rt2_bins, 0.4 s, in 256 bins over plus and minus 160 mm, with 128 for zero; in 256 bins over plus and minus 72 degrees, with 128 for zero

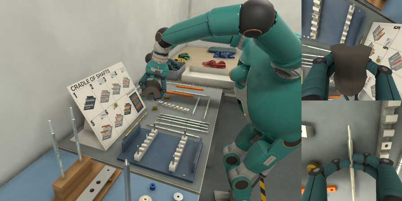R 622 -187 24, 2 -1 -100, 96 -27 3, 3, tips 0 -11 129, 12 9 130, -12 9 130. L 571 248 217, 21 0 -98, 98 0 21, 27, tips 0 23 146, 12 -21 147, -12 -20 147. Base. Camera 493 998 554, 9 -90 -43, -99 -11 1

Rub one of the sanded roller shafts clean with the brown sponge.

0 107 118 176 126 122 160 255 128 128 128 128 128 128 128 128 128 95 61 110 128 165 128 208 128 128 128 128 128 128 128 128 128 128 128 128
